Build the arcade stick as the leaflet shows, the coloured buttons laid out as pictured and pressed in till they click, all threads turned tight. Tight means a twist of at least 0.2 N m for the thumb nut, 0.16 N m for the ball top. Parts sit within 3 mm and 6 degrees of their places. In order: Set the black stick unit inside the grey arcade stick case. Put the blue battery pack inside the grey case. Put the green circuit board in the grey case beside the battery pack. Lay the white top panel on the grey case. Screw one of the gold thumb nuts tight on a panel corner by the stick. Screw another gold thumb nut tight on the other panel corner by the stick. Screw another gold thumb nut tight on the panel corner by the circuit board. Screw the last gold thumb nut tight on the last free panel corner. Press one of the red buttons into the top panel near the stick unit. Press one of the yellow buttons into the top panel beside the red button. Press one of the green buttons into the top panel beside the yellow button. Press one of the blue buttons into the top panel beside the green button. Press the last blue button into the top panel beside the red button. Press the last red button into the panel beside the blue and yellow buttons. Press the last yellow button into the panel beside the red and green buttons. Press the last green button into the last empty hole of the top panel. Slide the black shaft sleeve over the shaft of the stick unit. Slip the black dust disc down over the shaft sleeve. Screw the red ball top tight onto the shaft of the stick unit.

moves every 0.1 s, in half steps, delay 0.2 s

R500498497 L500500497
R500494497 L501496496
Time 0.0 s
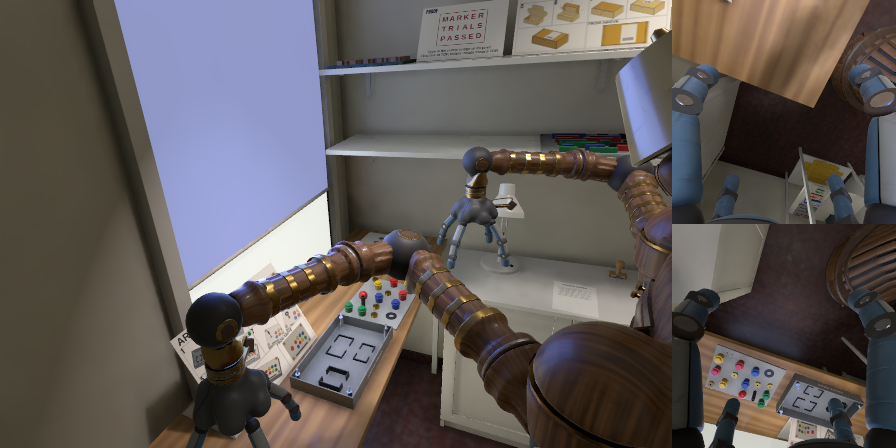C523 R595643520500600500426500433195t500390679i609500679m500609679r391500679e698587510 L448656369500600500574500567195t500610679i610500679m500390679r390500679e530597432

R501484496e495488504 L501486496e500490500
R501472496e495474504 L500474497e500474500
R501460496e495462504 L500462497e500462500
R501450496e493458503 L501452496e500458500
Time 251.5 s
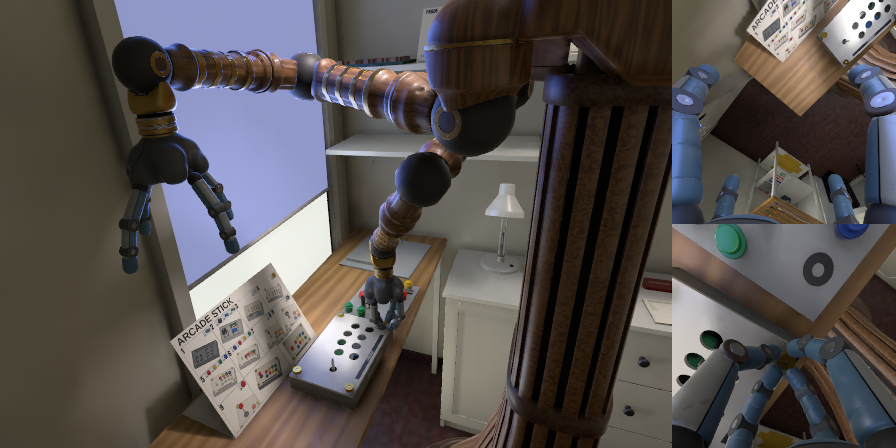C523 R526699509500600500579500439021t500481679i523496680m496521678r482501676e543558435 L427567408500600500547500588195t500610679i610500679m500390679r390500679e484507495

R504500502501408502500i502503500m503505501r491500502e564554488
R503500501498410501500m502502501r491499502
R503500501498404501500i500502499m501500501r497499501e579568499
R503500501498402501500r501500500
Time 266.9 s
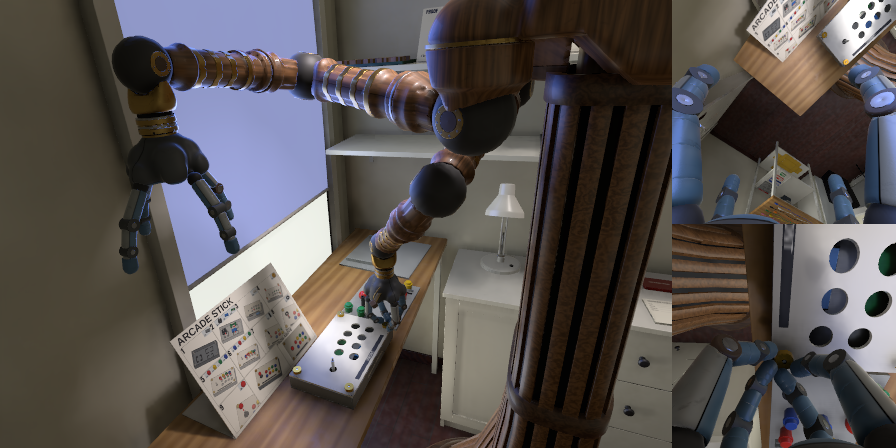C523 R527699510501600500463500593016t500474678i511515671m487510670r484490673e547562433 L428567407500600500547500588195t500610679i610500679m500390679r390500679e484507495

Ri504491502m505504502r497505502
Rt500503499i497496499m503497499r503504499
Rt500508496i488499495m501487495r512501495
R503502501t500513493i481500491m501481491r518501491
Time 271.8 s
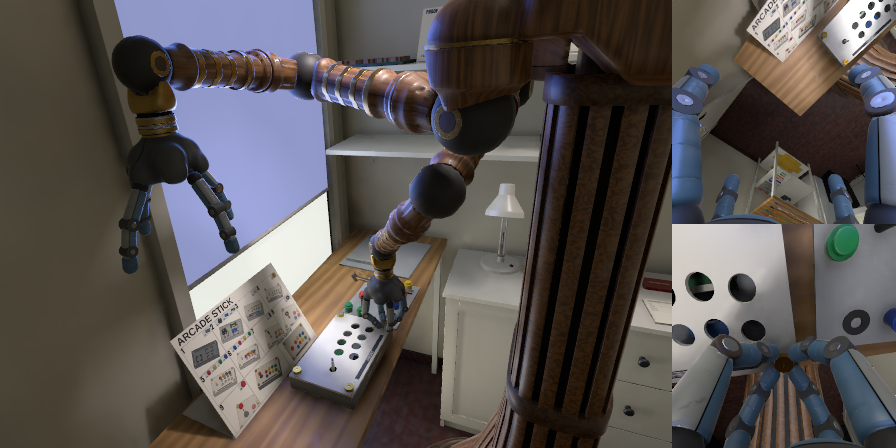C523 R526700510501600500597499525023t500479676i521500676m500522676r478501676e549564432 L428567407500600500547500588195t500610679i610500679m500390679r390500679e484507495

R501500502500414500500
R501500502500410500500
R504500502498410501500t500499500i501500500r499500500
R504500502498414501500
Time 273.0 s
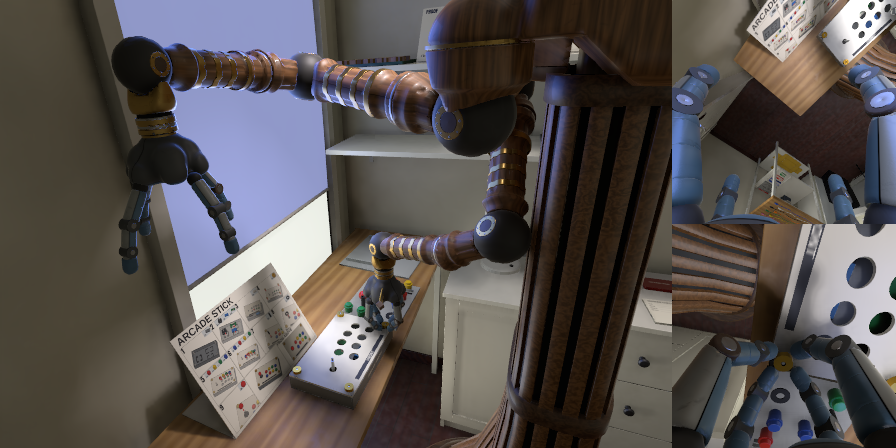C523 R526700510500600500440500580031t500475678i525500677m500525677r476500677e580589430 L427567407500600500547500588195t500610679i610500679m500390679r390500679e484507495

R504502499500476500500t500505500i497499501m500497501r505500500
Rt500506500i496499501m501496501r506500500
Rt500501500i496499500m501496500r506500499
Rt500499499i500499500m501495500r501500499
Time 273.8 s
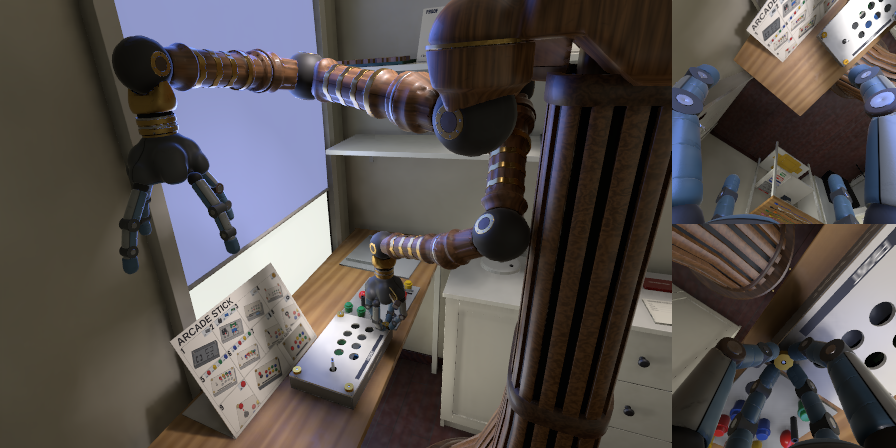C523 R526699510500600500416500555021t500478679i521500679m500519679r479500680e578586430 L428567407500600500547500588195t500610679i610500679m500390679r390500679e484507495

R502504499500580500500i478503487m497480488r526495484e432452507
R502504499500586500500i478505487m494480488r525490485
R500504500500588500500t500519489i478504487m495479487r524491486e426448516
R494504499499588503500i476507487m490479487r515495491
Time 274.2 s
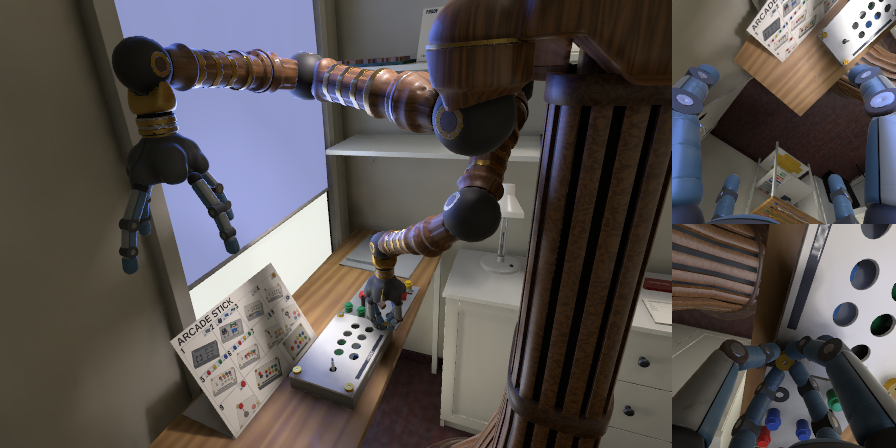C523 R527700510500600500450500587019t500479681i520496678m506518678r481509679e562574429 L428567407500600500547500588195t500610679i610500679m500390679r390500679e484507495

R488506496499590503500i473509487m489479488r512495493e438458523
R482506498499592503500e461478517
R479504505499588503500e481496511
R487506506501576502500t500510494r507499497e499510506
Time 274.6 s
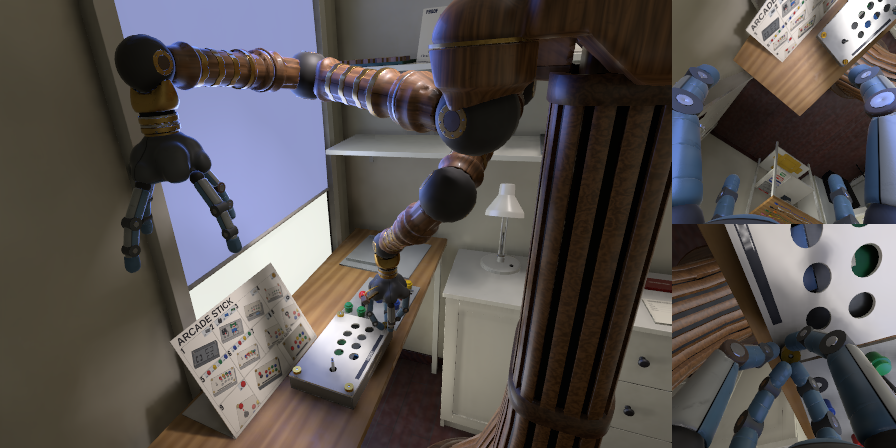C523 R530699509501600500508500600013t500482679i525487678m501515676r498500670e550564432 L429566408500600500547500588195t500610679i610500679m500390679r390500679e484507495

R490508510502558503500e505514504
R492510510502530503500i484514491r509496495e503514505
Rt500505497i490514495m502483490r506495497
Rt500505497i489514494m502482489r507496496
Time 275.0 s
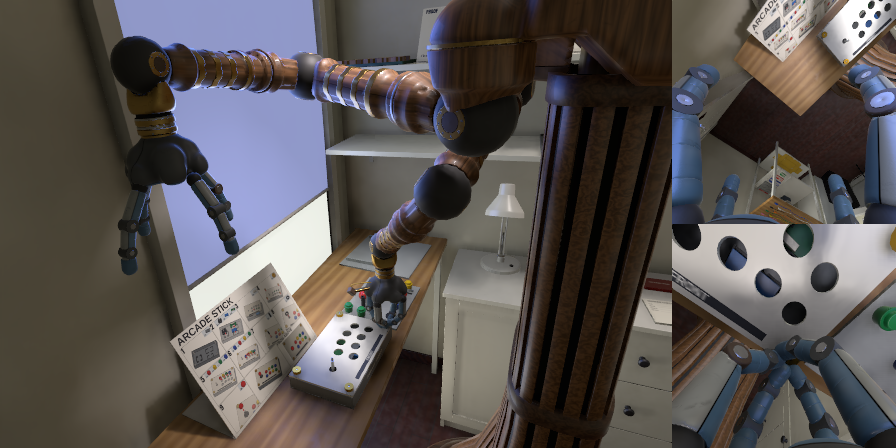C523 R527699508501600499557500582009t500490675i511486674m498518678r494505672e549563432 L427567407500600500547500588195t500610679i610500679m500390679r390500679e484507495

R493510512501504502500t500506497i488514494m502481489r508496496
Rt500505497i488508494m502482489r506496496
Rt500497500i497508498m502491494r497496501
Rt500487503i509508503m502504499r484496505
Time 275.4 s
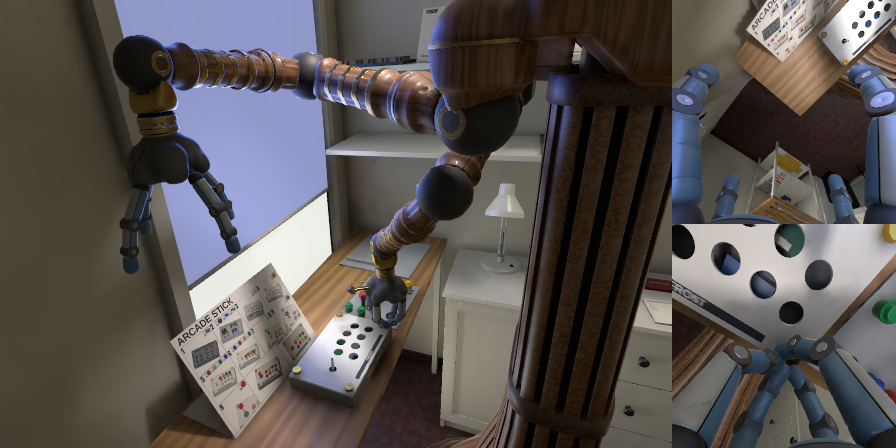C523 R527699508501600499560500580008t500490675i512486673m498518678r494504672e549563432 L428567407500600500547500588195t500610679i610500679m500390679r390500679e484507495

Rt500483504i516508505m502510501r478496507
Rt500484504i519509507m503511502r477497508
Rt500491503i517510507m503509502r488499504
R504502502501502502500t500496502i509507503m501504501r496500501
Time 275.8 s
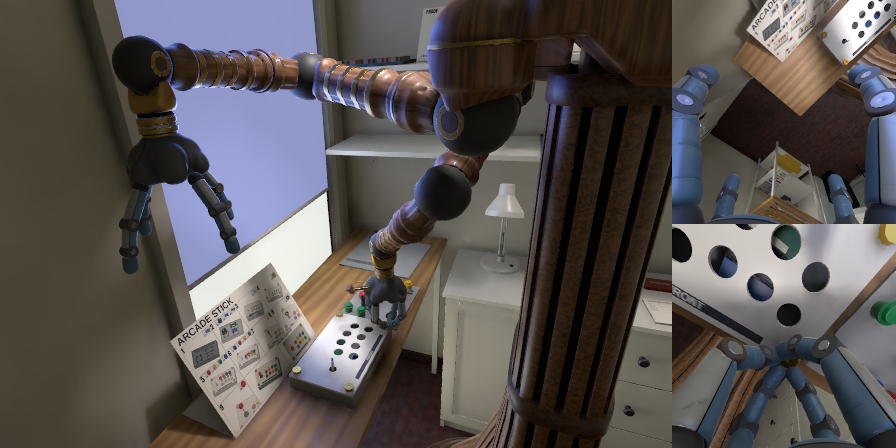C523 R526699509501600499560500580022t500480676i516487673m498522677r482500675e549563432 L428567407500600500547500588195t500610679i610500679m500390679r390500679e484507495

Rt500497502i507508503m500501500
R504502499500496500500i507508503m499499500r501500500
R504504499500480500500t500497501i506508502
R504504502500464500500t500497501i505506502
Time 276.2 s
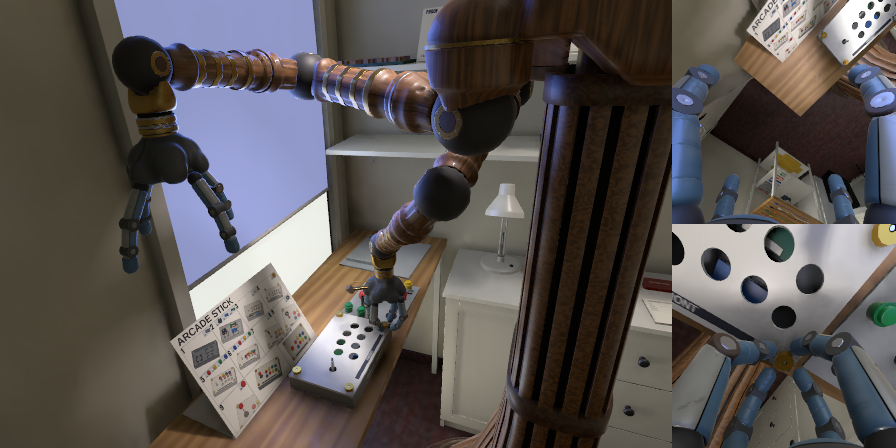C523 R526700510500600500561500579036t500473678i528498678m501530679r471500679e549564432 L428567408500600500547500588195t500610679i610500679m500390679r390500679e484507495

R504504502502450499500t500497501
R504504502502440499500i504501502
R504504499499436498500i503500502
R503506498499440498500t500504501i497495501m500495500r505500500
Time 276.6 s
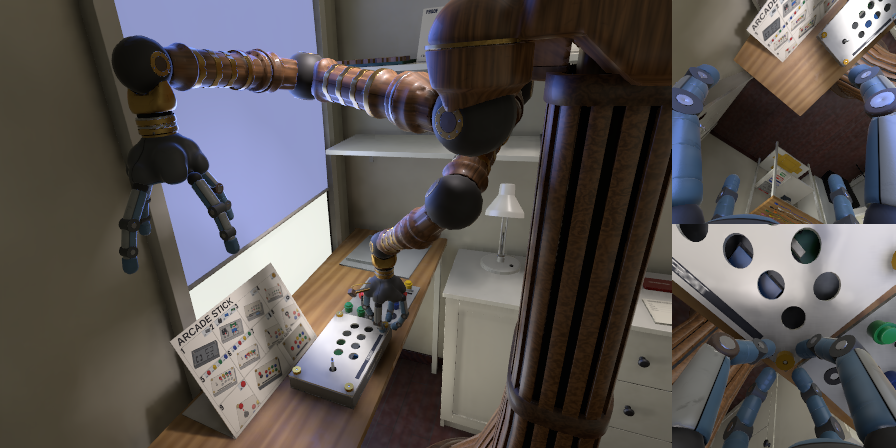C523 R526699510500600500539500592038t500471679i530505679m500529679r472500679e556569430 L428567407500600500547500588195t500610679i610500679m500390679r390500679e484507495

R503508498500450500500t500505500i495494500m500494500
R504508499500464500500t500506500i494494500m500494500r506500500
R504508499t500505500i495496500m501498499r506500500
R504508499500496500500t500504500i495498500r506500499
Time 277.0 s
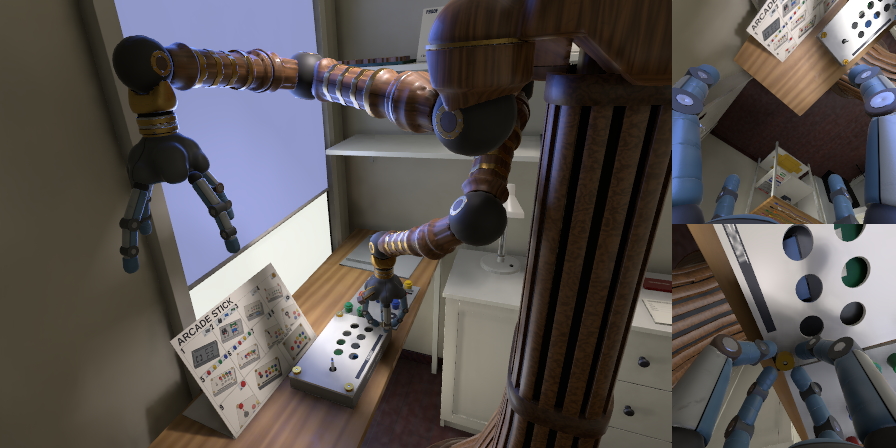C523 R526699510500600500496500600032t500475679i527504679m499526680r475500679e567578429 L428566407500600500547500588195t500610679i610500679m500390679r390500679e484507495

Rt500504500i495499500r501500499
Rt500504500i501499500
R503508501500510500500t500504498i493499497m502489496r510501496
R503508501501530497500t500508495i486499492m502481491r519501491
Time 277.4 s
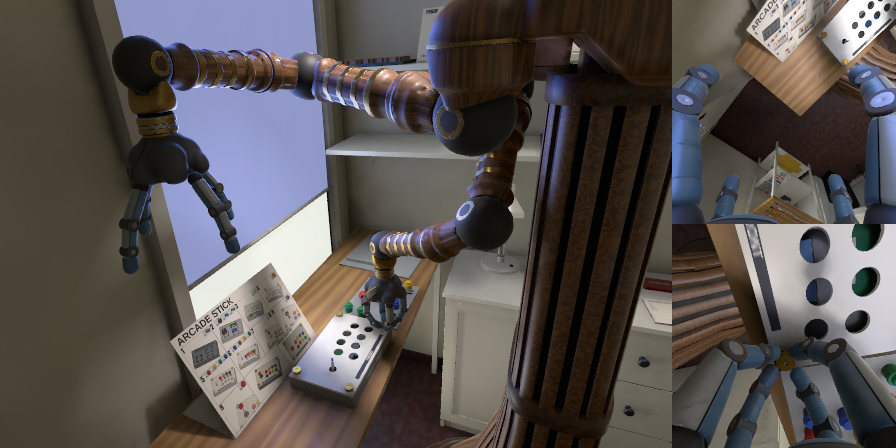C523 R526700510500600500488500599027t500480679i522501679m498527680r478499680e569580429 L428567407500600500547500588195t500610679i610500679m500390679r390500679e484507495

R503508501502550499500t500513492i478499488m501474486r525501487
R503506501500560500500
R503504501500564500500t500511493i480502489r521501487e444460509
R503504501500566500500i480505490m500478488r520499488
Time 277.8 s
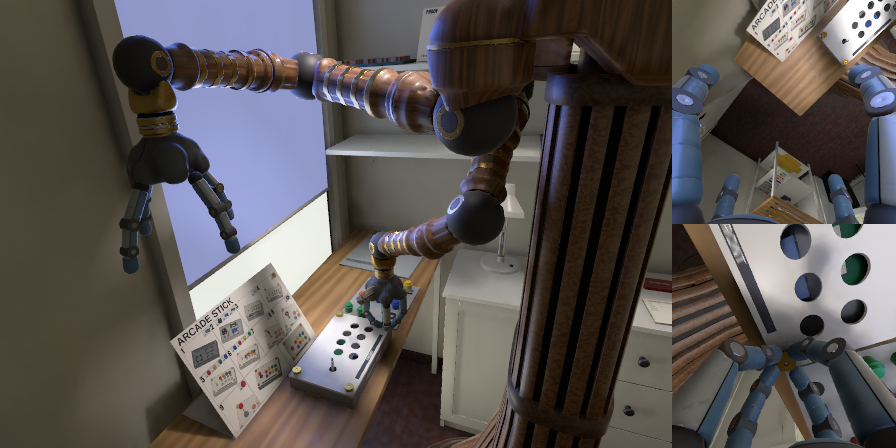C523 R526700510500600500508500600021t500483677i521499677m499524679r481499679e564576429 L428567407500600500547500588195t500610679i610500679m500390679r390500679e484507495

R504504502500564500500i481507490r519497488
R503504505500562500500i481510490m495479488r518495489e444464521
R503504505499552498500t500511494i481512490m491479488r517493490e465482516
R503504505499528498500i481515490m488479488r518490489
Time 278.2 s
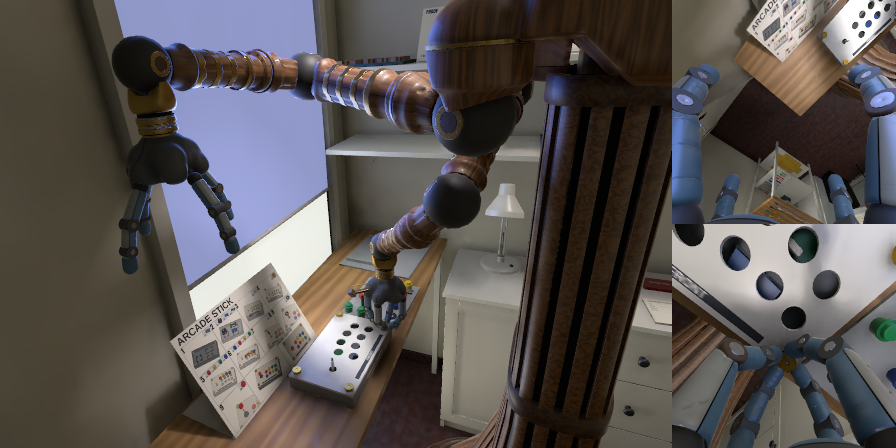C523 R526700509499600500552500585020t500483677i520493677m505523679r484503678e552566431 L428567407500600500547500588195t500610679i610500679m500390679r390500679e484507495

R505504504500510500500i483517490m486478488r519487488
Rt501511494i484519490m485478487r520486487
Rt501511494m484478487r521485486
Rt500506497i489508495m496486493r513496493
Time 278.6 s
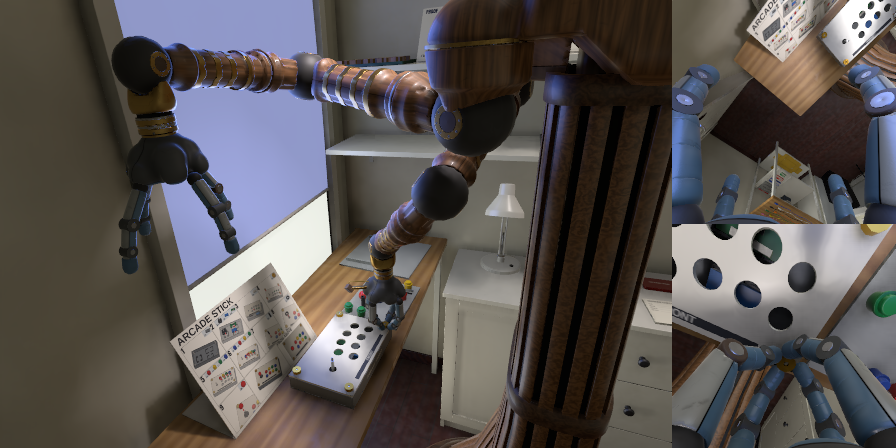C523 R526700509500600500569500572020t500483677i518492676m507523679r482505678e548563432 L427567407500600500547500588195t500610679i610500679m500390679r390500679e484507495

Rt500501499i498502499m499497499r503499499
Rt500499500i501500500m501501500r500501500
Rt500498500i502501500m501502500r498501500
R507504503500504500500t500498500i502501500m500503500r497501500
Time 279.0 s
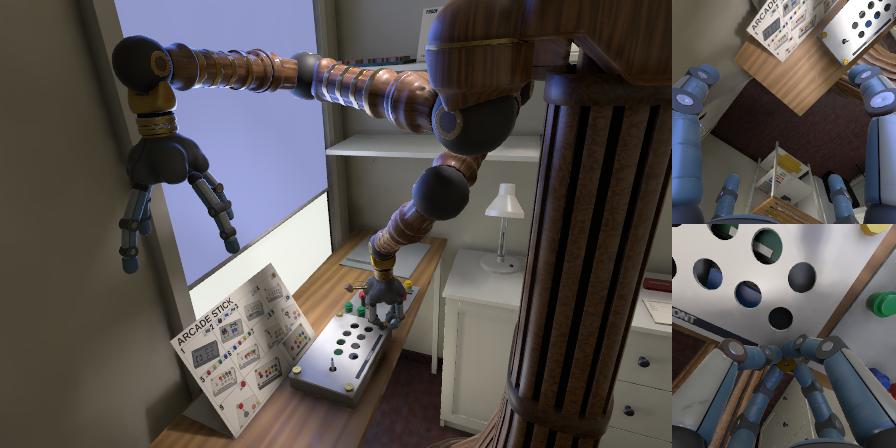C523 R526700509500600500569500572021t500483677i518491677m507524679r481504679e549563432 L428567407500600500547500588195t500610679i610500679m500390679r390500679e484507495

Rt500497500i503501500m500503500r496501500
Rt500493501i507504501m498504500r493499500
R505502504t500490503i510505503m496502500r494497500
Rt500489504i511509504m495501500r495496500
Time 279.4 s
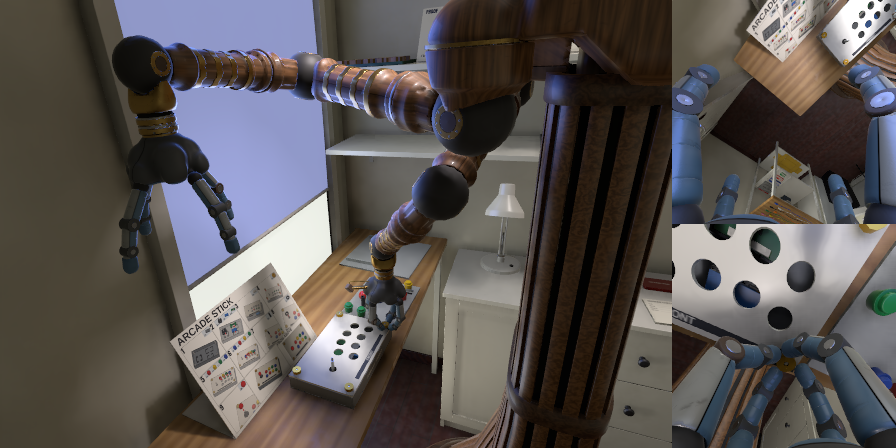C523 R526700509500600500570500571026t500481676i520490676m507526679r478505678e548563432 L428567408500600500547500588195t500610679i610500679m500390679r390500679e484507495

Rt500490504i510507504m496500500
R503498501t500490504i509508504m497500500
R502484499500498500500i508508503r500499500
R502476499500492500500t500497501i502503501m499499500
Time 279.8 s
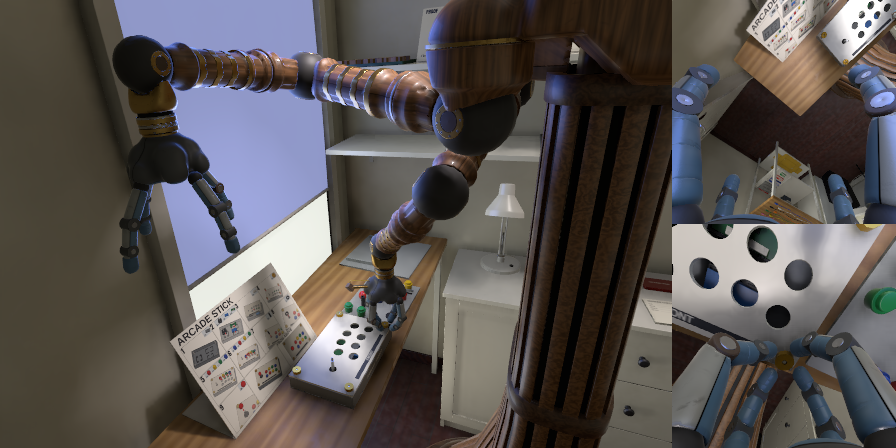C523 R526700510500600500570500571035t500473678i528498678m502528679r473501678e548563432 L428567408500600500547500588195t500610679i610500679m500390679r390500679e484507495

R503476501500482500500t500507497i493498497m499494497r505499498
R506482501500472500500t500504499i496497499m499500500r500499501
R504488499500468500500t500503498i496498498m500498499r502500499
R503490501500468500500t500505498i492499497m500494498r506500498
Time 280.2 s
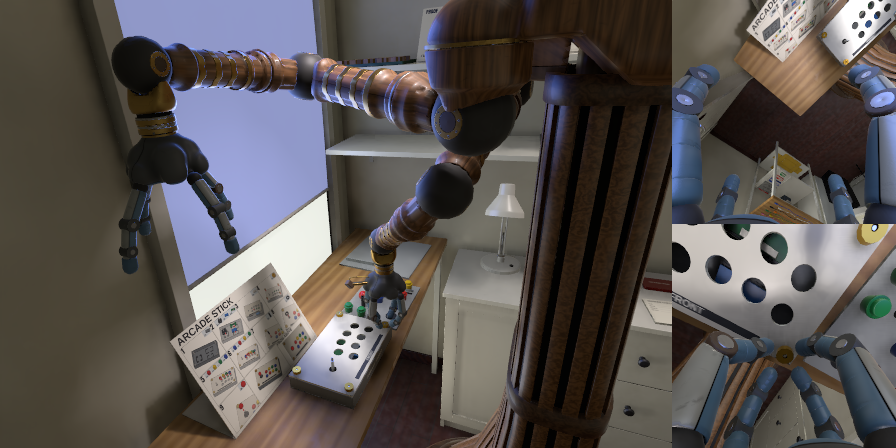C523 R526695510500600500563500578034t500471678i529501679m500525678r474500678e550562431 L427567407500600500547500588195t500610679i610500679m500390679r390500679e484507495

R501488502500468500500t500500501i499499501m500502501r498500501
R503488501500468500500t500499501
R503490501500470500500r495500502
R503490501500470500500
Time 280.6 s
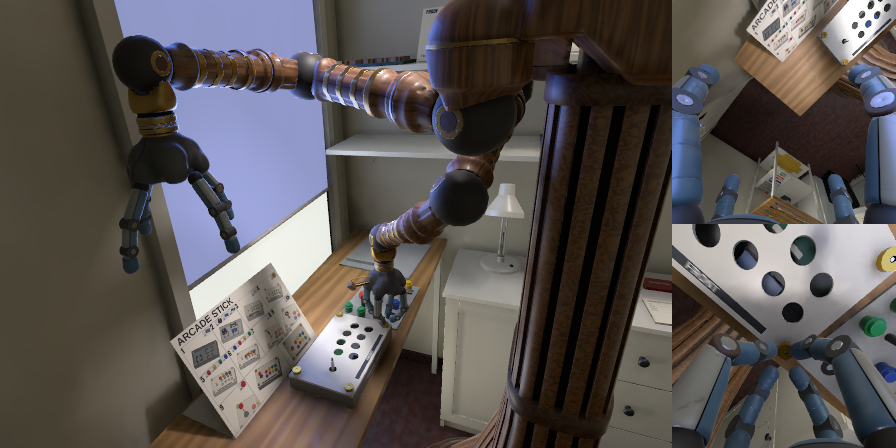C523 R526693510500600500541500591031t500474678i525500678m500524678r476500678e556565428 L428567407500600500547500588195t500610679i610500679m500390679r390500679e484507495

R503490501500472500500i501500500
R503492501498478501500
R503496501498488501500
hold
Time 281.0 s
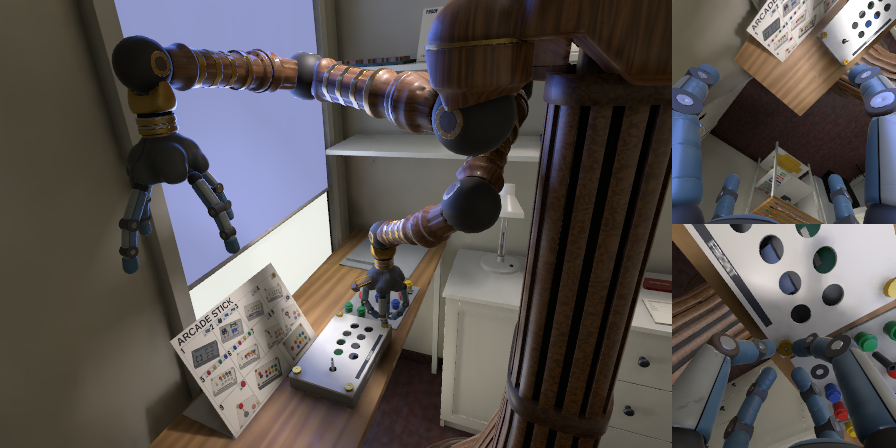C523 R526691510500600500520499598035t500472678i527500679m500527679r472500679e562569426 L428567407500600500547500588195t500610679i610500679m500390679r390500679e484507495

hold
hold
hold
R502500503
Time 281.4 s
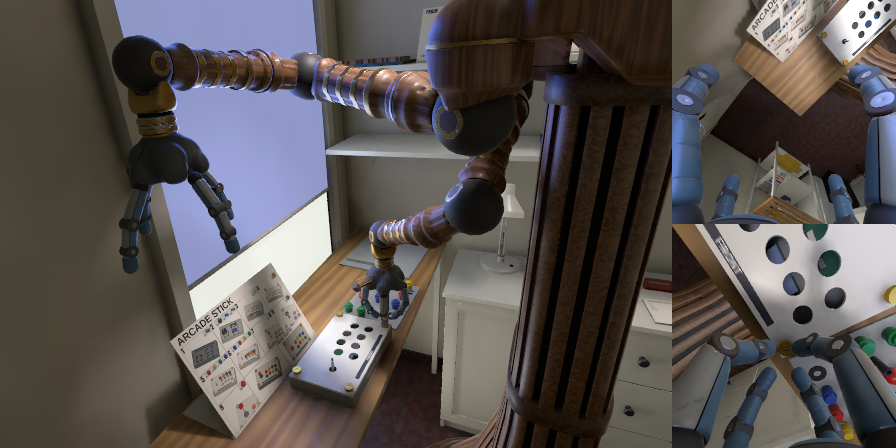C523 R526691510500600500517500599035t500472678i528500679m500527679r472500679e563570426 L428567408500600500547500588195t500610679i610500679m500390679r390500679e484507495

R501500504 B499500500
R498498504 B497501500
R496498505 B496501500
R495498506 B495501500
R493500507 B494501500
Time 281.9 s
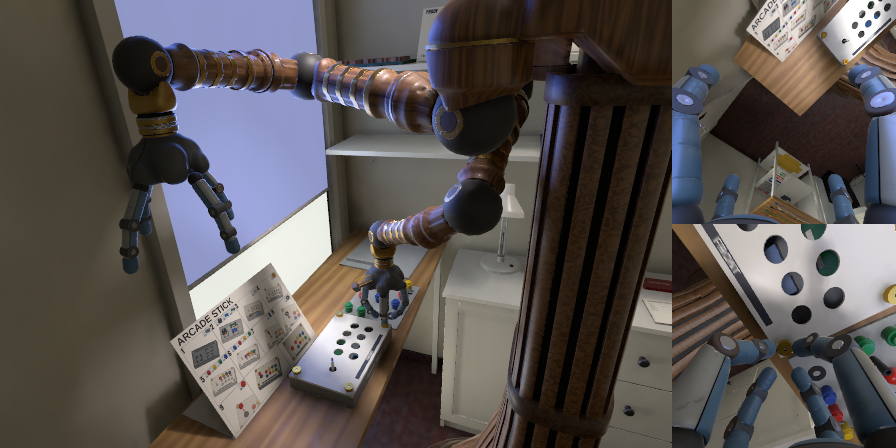C523 R526691510500600500517500598035t500472678i528500679m500527679r472500679e563570426 L428567407500600500547500588195t500610679i610500679m500390679r390500679e484507495

R492500510 B492502500
R489500512 B491502500
R487498513 B491502500
R486498515 B490502500
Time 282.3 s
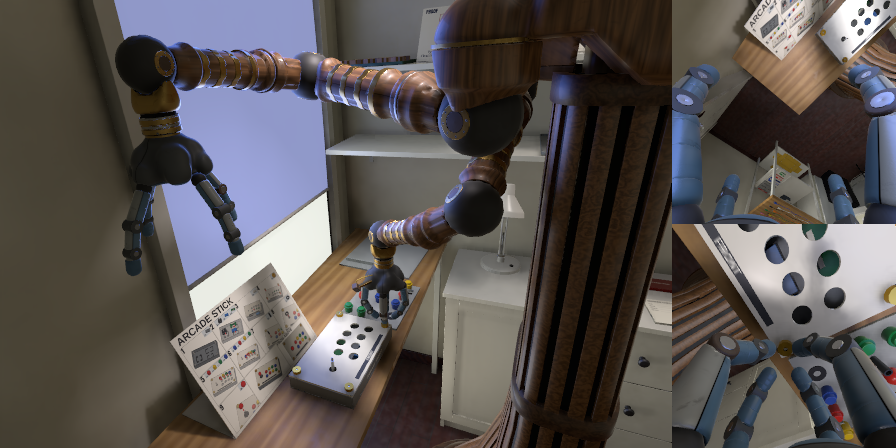C523 R526691510500600500517500598035t500472678i528500679m500527679r472500679e563571426 L430567405500600500547500588195t500610679i610500679m500390679r390500679e486507493

R484500516 B489502500
R484500516 B488502500
R482498517 B487503500
R481498518 B486503500
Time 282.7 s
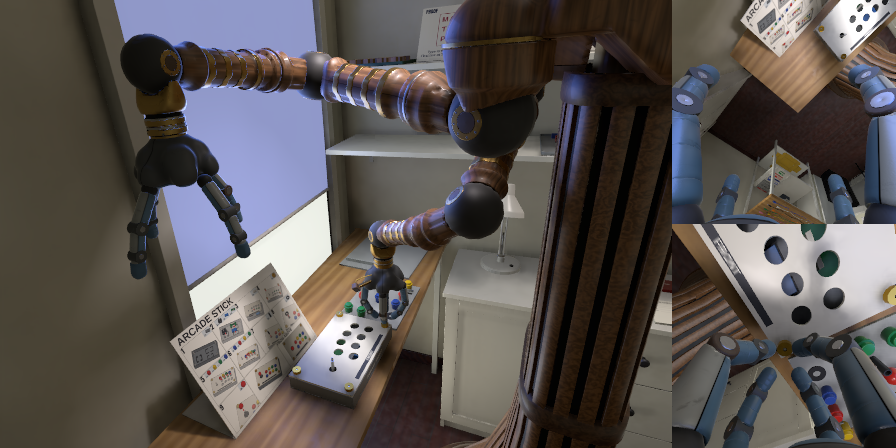C523 R526691510500600500517500598035t500472678i528500679m500527679r472500679e563572426 L433567403500600500547500588195t500610679i610500679m500390679r390500679e490507490

R481498518 B485503500
R479498519 B485503501
R479500522 B485503500
R477500523 B484503500
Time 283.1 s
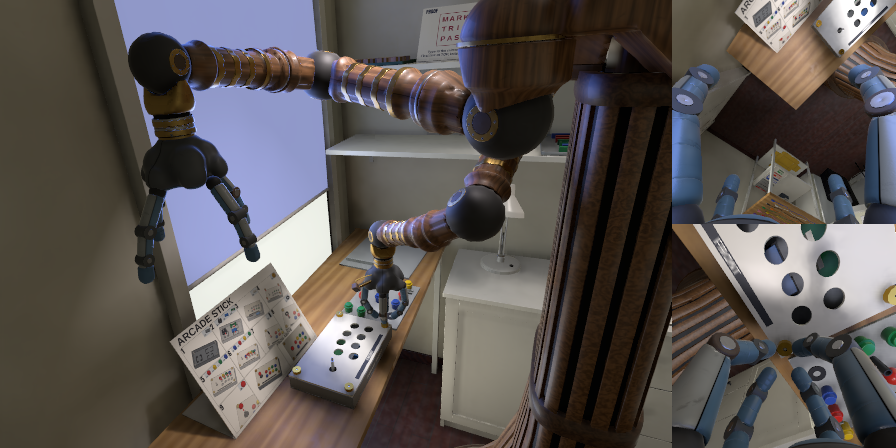C523 R526691510500600500517500598035t500472678i528500679m500527679r472500679e564573425 L438567399500600500547500588195t500610679i610500679m500390679r390500679e494507486

R476500521 B484503500
R479498522 B484503500
R477498520 B484503500
R476498521 B483504500
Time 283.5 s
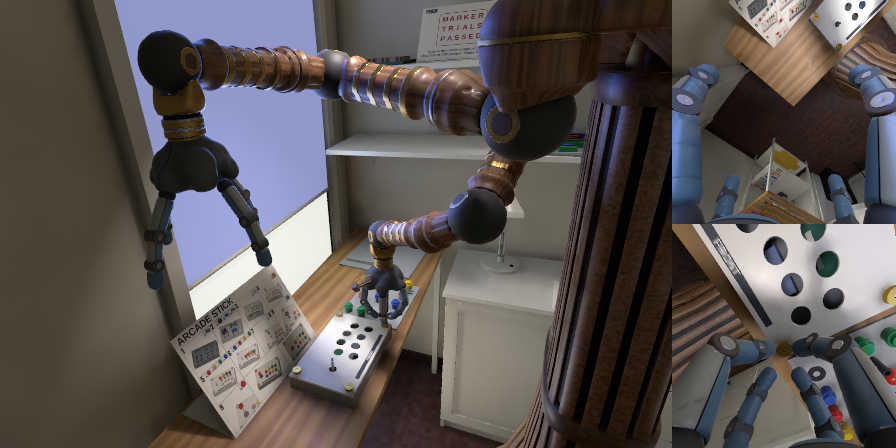C523 R526691510500600500517500598035t500472678i528500679m500527679r472500679e565574425 L444567394500600500547500588195t500610679i610500679m500390679r390500679e500507482

R476500521 B483504500
R476498521 B483503500
R477498520 B484503501
R479500522 B484503500
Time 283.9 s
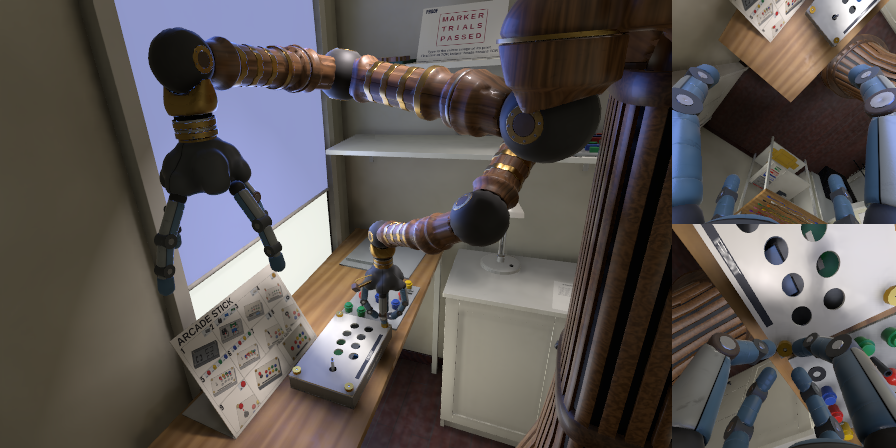C523 R526691510500600500517500598035t500472678i528500679m500527679r472500679e566576425 L450567389500600500547500588195t500610679i610500679m500390679r390500679e506507477

R479498522 B485503500
R479498522 B485503500
R480500521 B486503500
R481500518 B486503500
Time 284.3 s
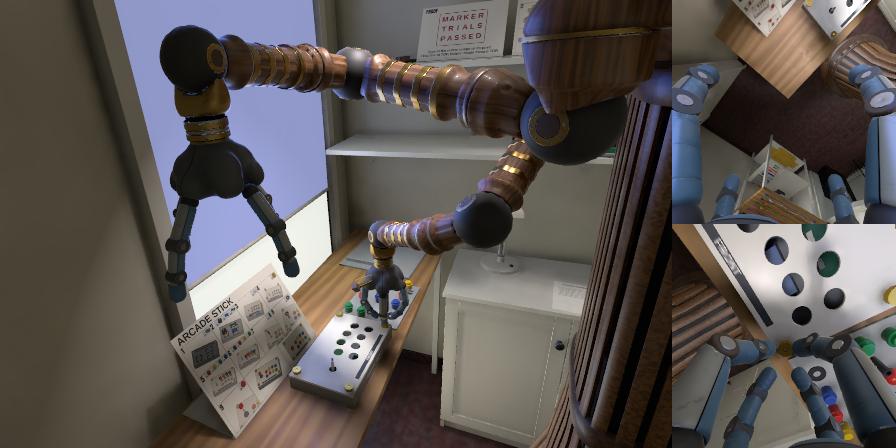C523 R526691510500600500517500599035t500472678i528500679m500527679r472500679e568576425 L455567385500600500547500588195t500610679i610500679m500390679r390500679e511507472

R482498517 B487503500
R484498516 B487503500
R484498516 B488502500
R486498515 B489502500
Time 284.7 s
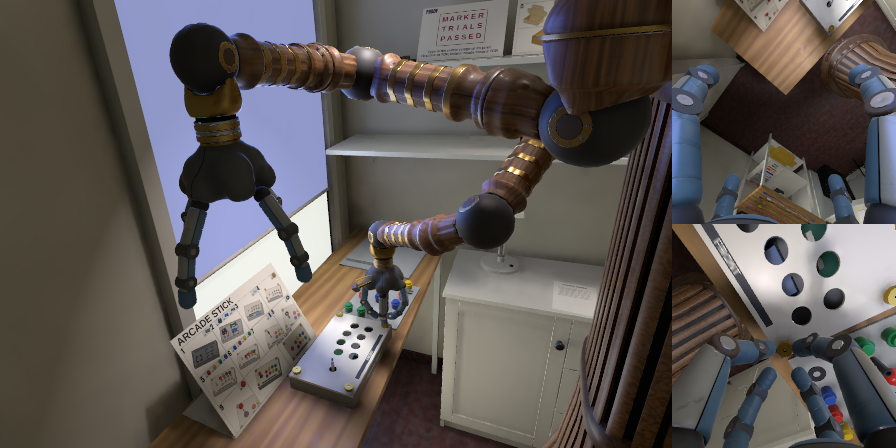C523 R526691510500600500517500599035t500472678i528500679m500527679r472500679e569577425 L460567381500600500547500588195t500610679i610500679m500390679r390500679e516507468

R487498513 B491502500
R489500512 B492502500
R490500510 B492501501
R491498508 B493501500
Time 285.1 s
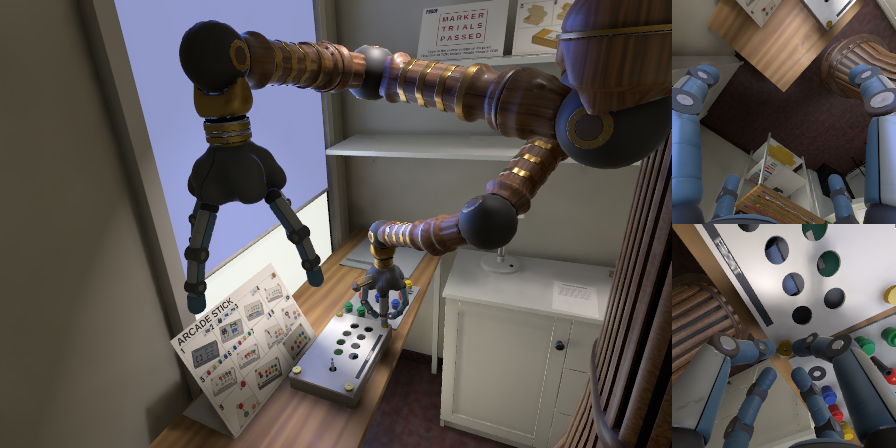C523 R526691510500600500517500599035t500472678i528500679m500527679r472500679e570578425 L464567378500600500547500589195t500610679i610500679m500390679r390500679e520507465

R494498506 B494501500
R497498507 B496501500
R498498504 B497501500
R499500503
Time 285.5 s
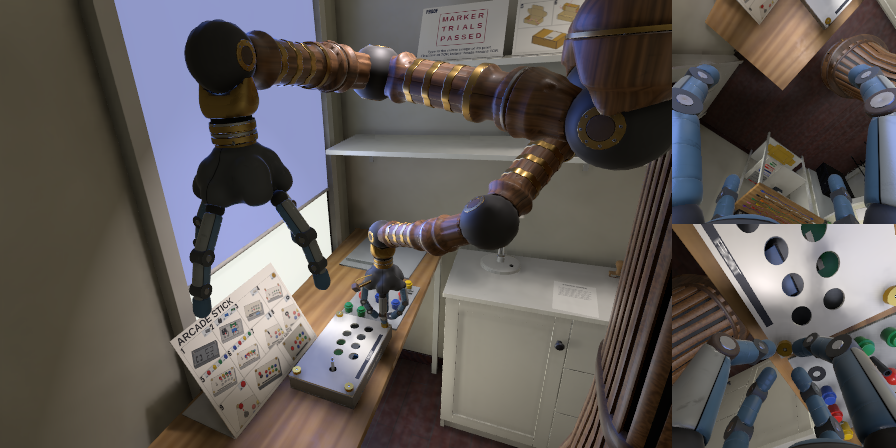C523 R526691510500600500517500599035t500472678i528500679m500527679r472500679e572578426 L466567376500600500547500589195t500610679i610500679m500390679r390500679e522507463

hold
hold
hold
hold
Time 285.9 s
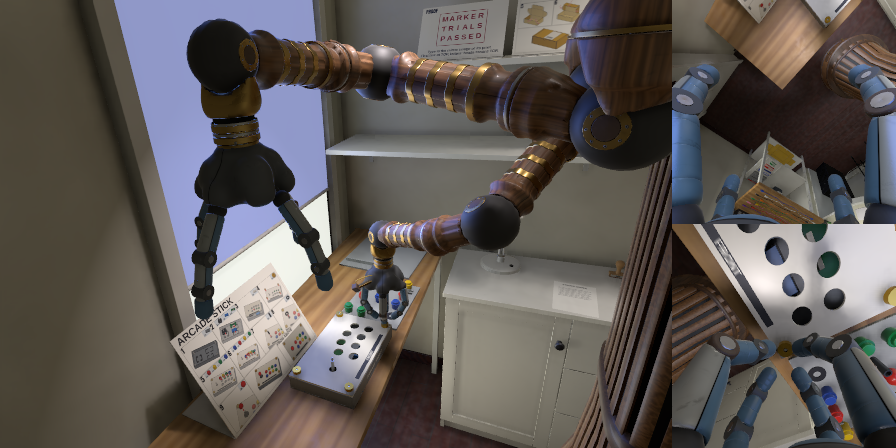C523 R526691510500600500517500599035t500472678i528500679m500527679r472500679e572578426 L467567375500600500547500589195t500610679i610500679m500390679r390500679e523507463

R507486510
R508474523m500501500
R512480550
R517494575
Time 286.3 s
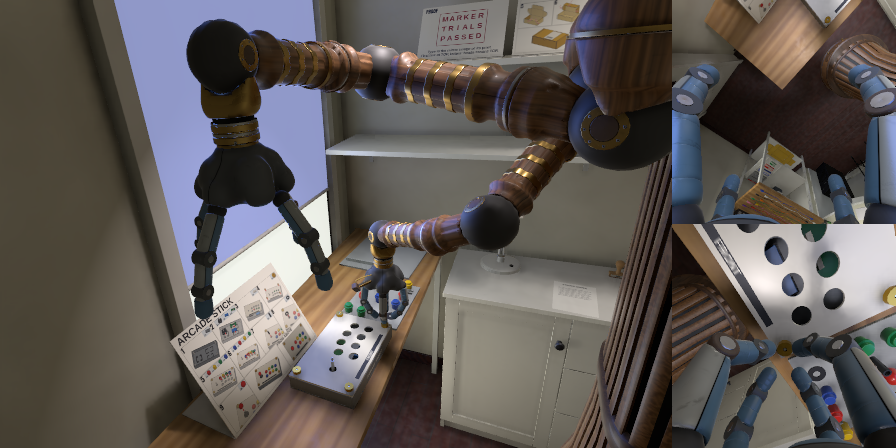C523 R526690510500600500517500599035t500472678i528500679m500527679r472500679e572578426 L467567375500600500547500589195t500610679i610500679m500390679r390500679e523507463

R524502592
R526502599
R524500600e469516576
R525500597e472514580
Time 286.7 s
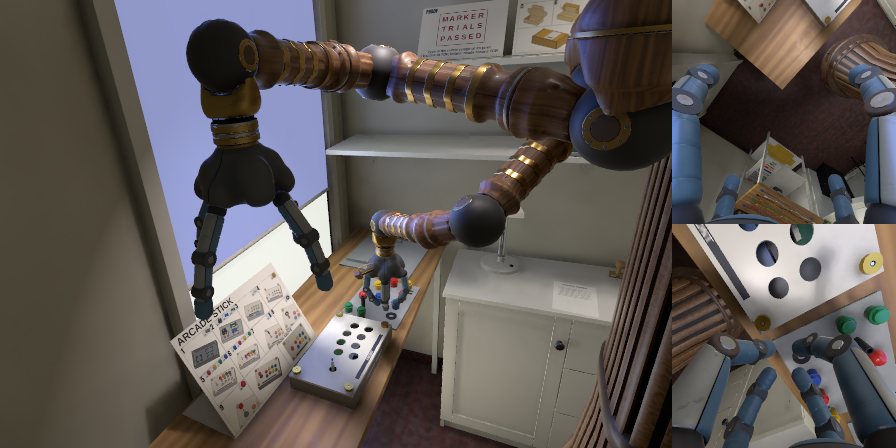C523 R529688525500600500517500599036t500472678i528500679m500528679r472500679e567581435 L467567375500600500546500589195t500610679i610500679m500390679r390500679e523507463

R525498597e476516582
R525500597e480518584
R526500599e483516586
R526500599e487514588
